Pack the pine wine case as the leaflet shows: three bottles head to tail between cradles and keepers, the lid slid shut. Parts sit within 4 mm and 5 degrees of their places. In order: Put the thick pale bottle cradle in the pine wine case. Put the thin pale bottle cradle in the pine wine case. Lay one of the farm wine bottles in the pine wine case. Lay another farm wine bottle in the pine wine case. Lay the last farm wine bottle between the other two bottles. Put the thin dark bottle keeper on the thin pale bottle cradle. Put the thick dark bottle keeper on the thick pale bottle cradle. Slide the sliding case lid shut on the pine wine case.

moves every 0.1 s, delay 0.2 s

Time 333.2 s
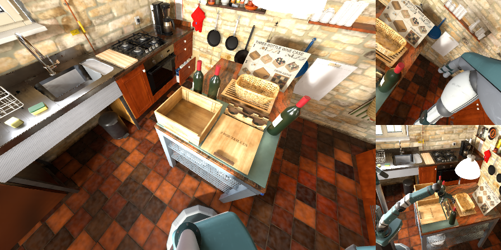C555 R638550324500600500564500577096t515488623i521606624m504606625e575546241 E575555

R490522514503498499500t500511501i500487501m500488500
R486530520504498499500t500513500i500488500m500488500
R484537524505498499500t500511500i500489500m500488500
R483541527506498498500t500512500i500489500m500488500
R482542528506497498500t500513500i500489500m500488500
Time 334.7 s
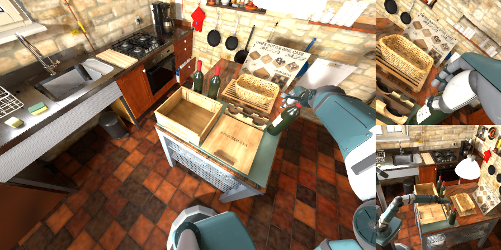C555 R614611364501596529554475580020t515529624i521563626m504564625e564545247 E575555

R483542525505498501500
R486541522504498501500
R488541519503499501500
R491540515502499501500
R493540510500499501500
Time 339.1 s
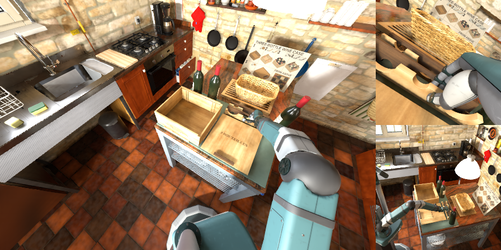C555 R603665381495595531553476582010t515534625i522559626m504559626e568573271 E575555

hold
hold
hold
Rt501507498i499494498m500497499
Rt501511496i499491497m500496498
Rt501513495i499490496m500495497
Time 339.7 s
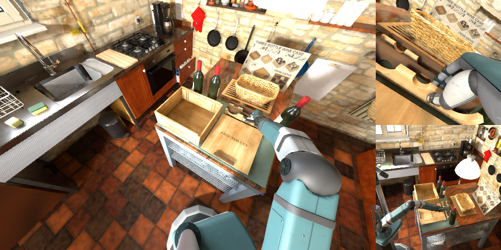C555 R603665381495595531553476582010t515534625i522559626m504559626e568572271 E575555

Rt501514496m500495498
Rt501513496i499490497
hold
hold
hold
hold
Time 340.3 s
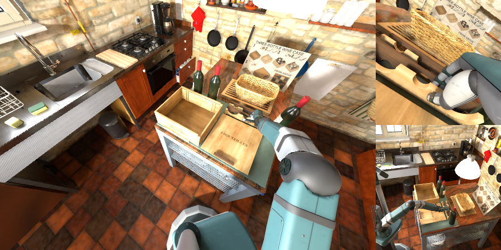C555 R603665381495595531553476582008t515535624i521558626m504558625e568572271 E575555

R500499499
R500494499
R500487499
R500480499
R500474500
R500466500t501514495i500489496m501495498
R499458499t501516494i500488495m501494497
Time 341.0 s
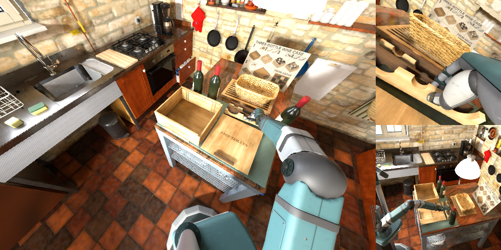C555 R603658381495595531553476582008t515535624i521558626m504558625e568568269 E575555

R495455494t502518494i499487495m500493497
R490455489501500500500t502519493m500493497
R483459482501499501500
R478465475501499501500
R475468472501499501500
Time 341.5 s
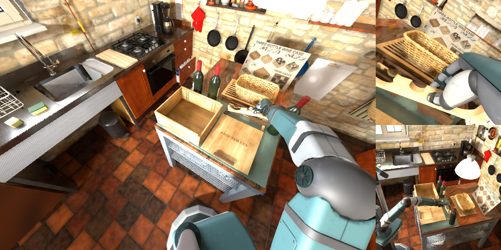C555 R600636377495595532552475582008t515535624i520557625m504558625e563554258 E575555

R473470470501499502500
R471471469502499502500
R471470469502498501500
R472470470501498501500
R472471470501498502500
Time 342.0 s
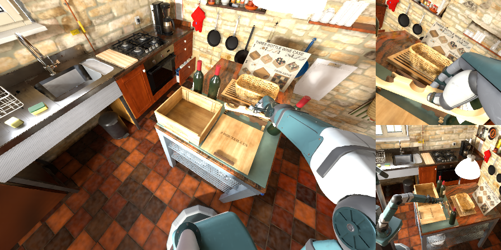C555 R586618361492593536551473582008t515535624i520557626m504558625e554538239 E575555

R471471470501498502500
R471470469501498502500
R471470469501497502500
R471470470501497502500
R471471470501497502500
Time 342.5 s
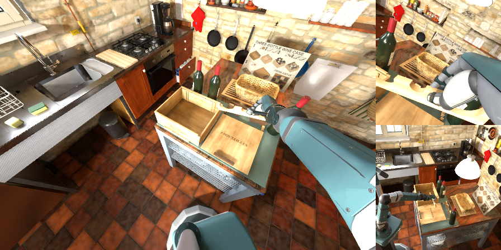C555 R571602344488592538549472583008t515535624i520557626m504558625e546530217 E575555

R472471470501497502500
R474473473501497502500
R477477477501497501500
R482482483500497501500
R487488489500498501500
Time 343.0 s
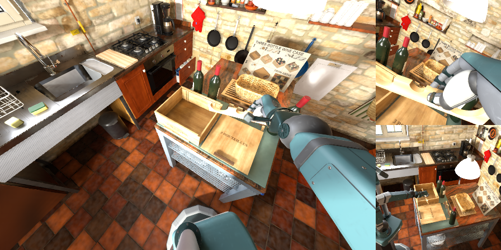C555 R557587328484590540545471584008t515535624i520557626m504558625e541528195 E575555

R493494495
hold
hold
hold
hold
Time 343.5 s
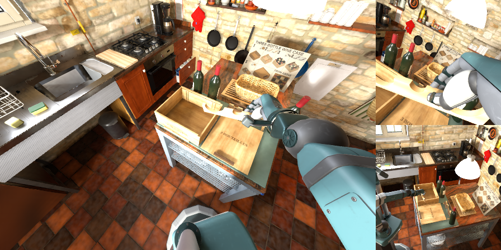C555 R553582324482590540543471585008t515535624i520557626m504558625e541529191 E575555

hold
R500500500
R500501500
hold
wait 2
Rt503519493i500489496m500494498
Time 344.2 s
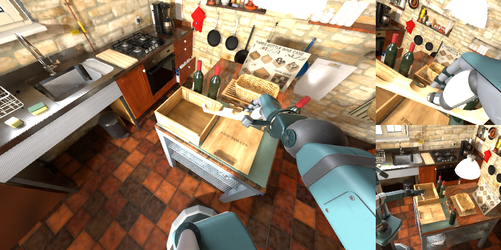C555 R553583324482590540543471585008t515535624i520557626m504558625e541529191 E575555

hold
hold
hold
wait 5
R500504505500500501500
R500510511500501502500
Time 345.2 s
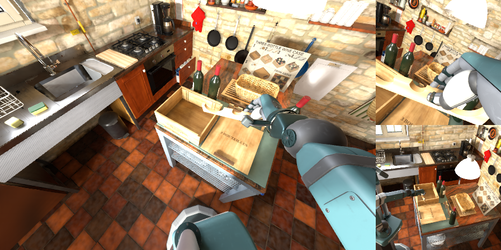C555 R553583324482590540543471585008t515535624i521558626m504558625e541529191 E575555

R500518518499502504500
R500523523499502505500
R500526526499502505500
R500526526499503505500
R500526526500503505500
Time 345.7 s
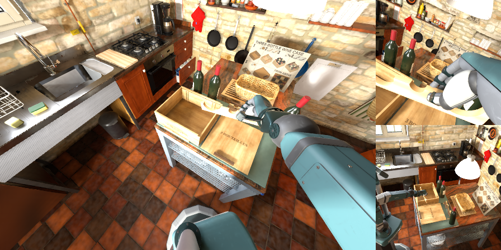C555 R552593334477589539548476584008t515535624i521558626m504558625e543528204 E575555

R500526527500503505500
R500527527499503505500
R500527527499503505500
R500526526500503505500
R501526526500503505500
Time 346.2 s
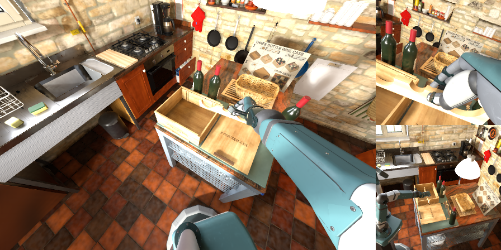C555 R552608349470588538555483582008t515535624i521558626m504558625e545531224 E575555

R501526526499503505500
R500524525499503505500
R500519519500503504500
R500512512
R500505505500501501500
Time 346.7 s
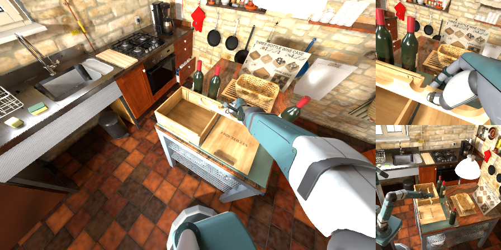C555 R551621363465585538560490579008t515535624i521558626m504558625e547538241 E575555

hold
hold
R500500499501500500500
R500500500
B499500497
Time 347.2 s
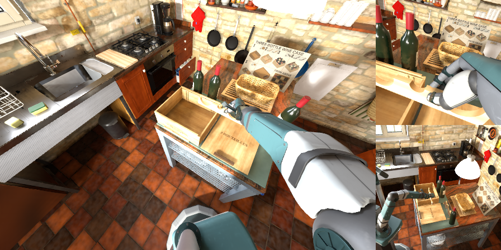C555 R551623364464585539561490579008t515535624i521558626m504558625e547539243 E575555

B494500490
R500499499 B488500479
R500499499 B481500469
B476501460
B471501451
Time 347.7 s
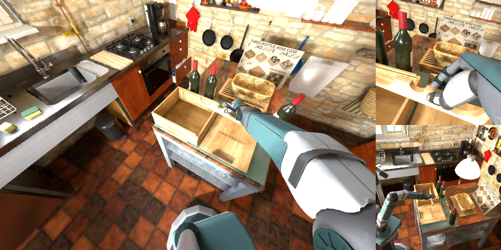C555 R551623364464585539561490578008t515535624i521558626m504558625e547539243 E575555

R501499499 B466502444
B462502436
B459502431
B457503427
B455503423
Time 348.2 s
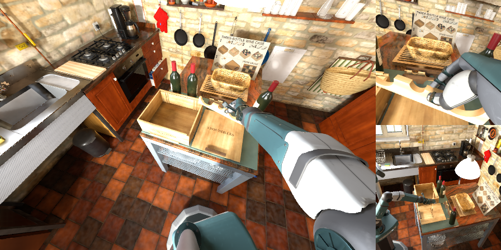C555 R552623364465585539561490578008t515535624i521558626m504558625e547539243 E575555

B455503423
R500500500500500500500 B456503424
R501500500 B457503425
B460503430
B463503436
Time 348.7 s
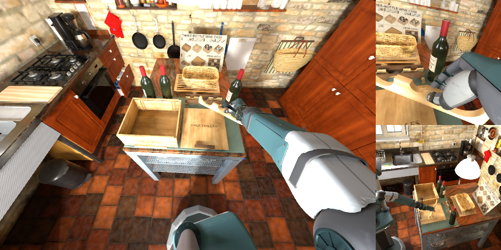C555 R552623364465585539561490578008t515535624i521558626m504558625e547539243 E575555

B466502444
B471502453
R499500500 B477501460
B483501470
B489501480
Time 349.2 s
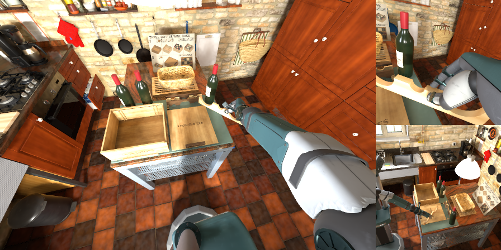C555 R552623364465585539561490578008t515535624i521558626m504558625e547539243 E575555

R500500501 B495501490
R499500501 B494501494
B486501490
B474501484
B463501481
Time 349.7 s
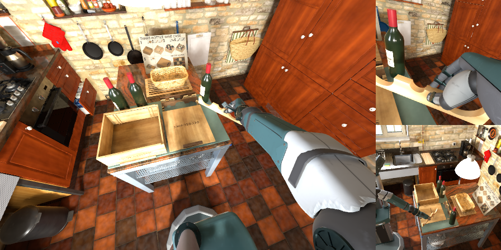C555 R551623364464585539561490578008t515535624i521558626m504558625e546539243 E575555

R499499499 B454501476
B446502471
B440502467
B437502466
R499499499 B436502465
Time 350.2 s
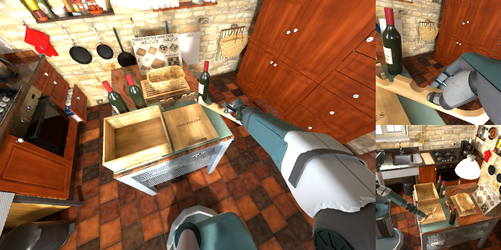C555 R551623364464585539561490578008t515535624i521558626m504558625e546539243 E575555

B437502465
B441502467
B447502470
B455501475
B464501481
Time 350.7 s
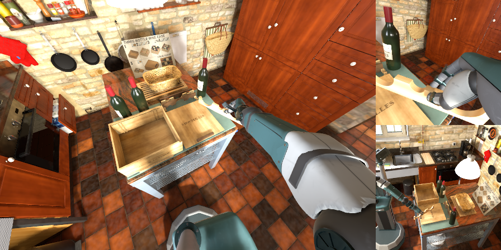C555 R552623364465585539561490578008t515535624i521558626m504558625e547539243 E575555

R500500501 B476500487
B487500495
hold
hold
hold
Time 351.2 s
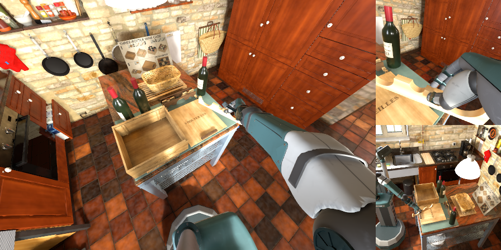C555 R552623364465585539561490578008t515535624i521558626m504558625e547539243 E575555

hold
hold
hold
hold
hold
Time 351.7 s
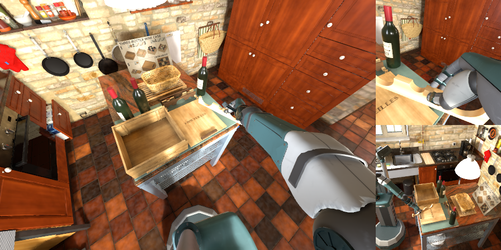C555 R551623364464585539561490578008t515535624i521558626m504558625e547539243 E575555

hold
B497500499
B490500496
B480500492
B469500488
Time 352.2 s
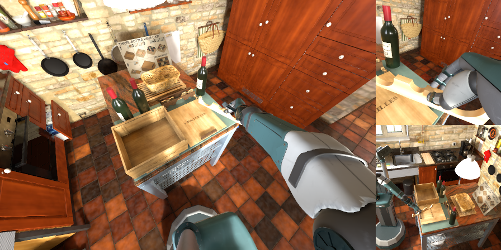C555 R551623364464585539561490578008t515535624i521558626m504558625e546539243 E575555

B459500484
B450501480
R500499499 B444501476
B439501474
B436501472
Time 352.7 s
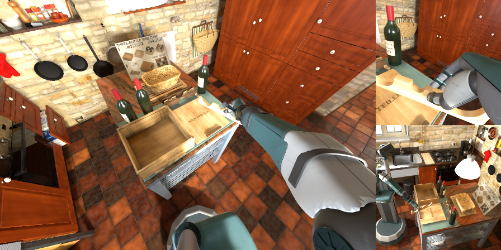C555 R551623364464585539561490578008t515535624i521558626m504558625e547539243 E575555

B434502471
B434502470
B437501472
B442501475
B448501476
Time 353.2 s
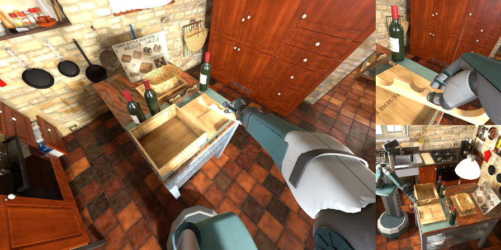C555 R552623364465585539561490578008t515535624i521558626m504558625e547539243 E575555

B455501479
B464501484
R499500500 B474500489
B485500494
B493500496
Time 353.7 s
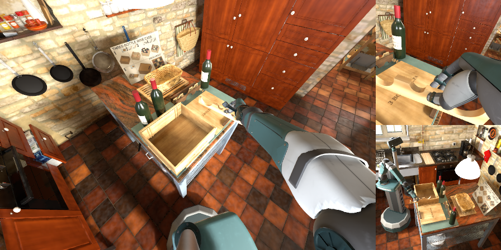C555 R552623364465585539561490578008t515535624i521558626m504558625e547539243 E575555

B491500492
R501500500 B479501482
B465501472
R497498499 B455501467
B446502460
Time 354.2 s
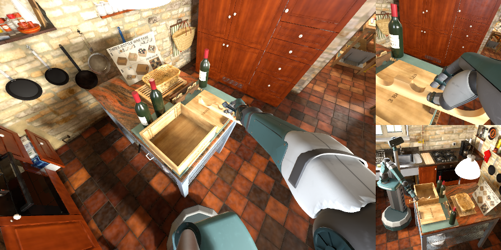C555 R551623364464585539561490578008t515535624i521558626m504558625e546539243 E575555

R501500500 B441503454
B439503454
B441502456
R500500500 B445502459
B452502463
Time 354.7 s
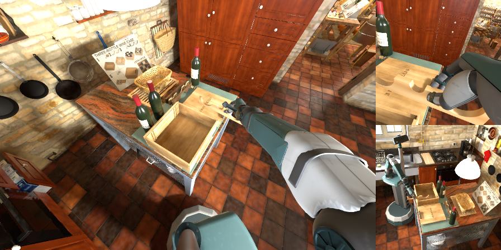C555 R552623365465585539561490578008t516535624i521558626m504558625e547539243 E575555

B462501471
B474501481
B487500490
R501500501
hold
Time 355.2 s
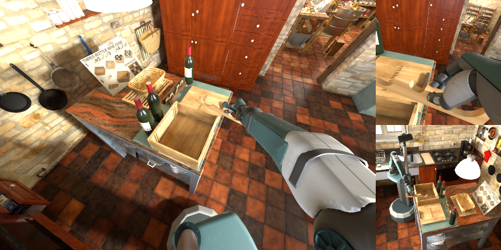C555 R552623364465585539561489578008t516535624i521558626m504558625e548539243 E575555

hold
hold
B500500500
B504500500
B511500500
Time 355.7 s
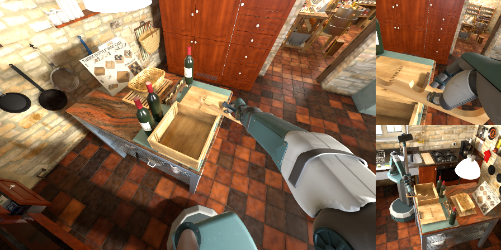C555 R552623364464585539561490578008t516535624i521558626m504558625e547539243 E575555

B514500499
B509500499
hold
hold
hold
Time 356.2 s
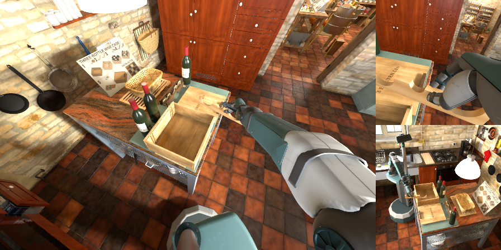C555 R551623364464585539561490578008t516535624i521558626m504558625e547539243 E575555

hold
hold
hold
hold
hold
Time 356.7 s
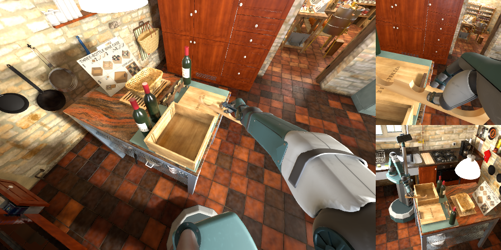C555 R552623364465585539561490578008t516535624i521558626m504558625e547539243 E575555

R493500502500499500500
R484500504500497500500
R473501507500496500500
R464502509500494501500
R458503510500493501500
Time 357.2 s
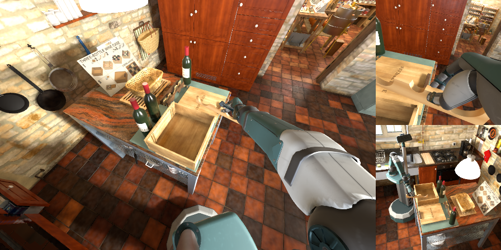C555 R545623366463585537558490581008t516535624i521558626m504558625e545540245 E575555

R455502511500493501500
R453502512500493501500
R454503512500493501500
R461509510500494501500
R470515507500496501500
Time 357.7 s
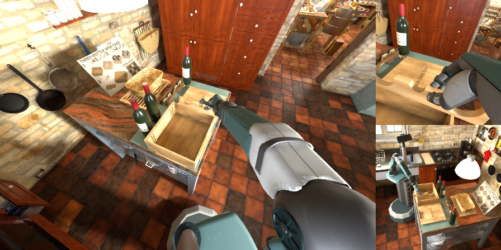C555 R521625372457585532547491588008t516535624i521558626m504558625e539544251 E575555

R483517503
R494515500
R498509499
R499503499500500500500
hold
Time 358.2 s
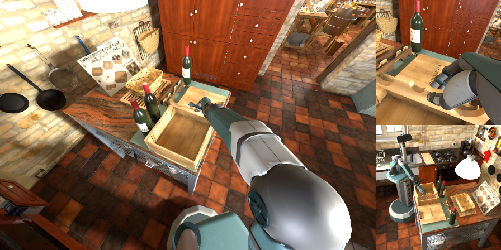C555 R512632374455584530544492590008t516535624i521558626m504558625e536548255 E575555

hold
hold
R500503500
R499506500
R499508500500499499500
R500507499
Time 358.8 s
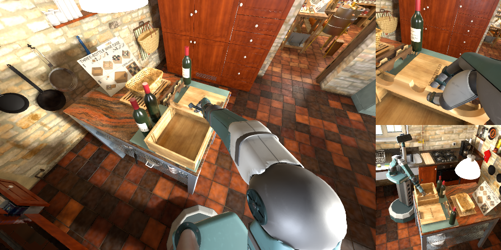C555 R512634374455584530543492590008t516535624i521558626m504558625e535549256 E575555

R500504499
hold
hold
hold
R501502500500501501500
R501505500
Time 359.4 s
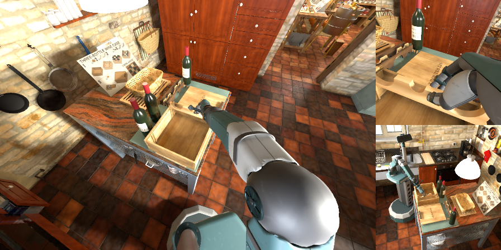C555 R512636374456585529543491590008t516535624i521558626m504558625e535549257 E575555

R500507500
R500506500
R500505500
R500505500
hold
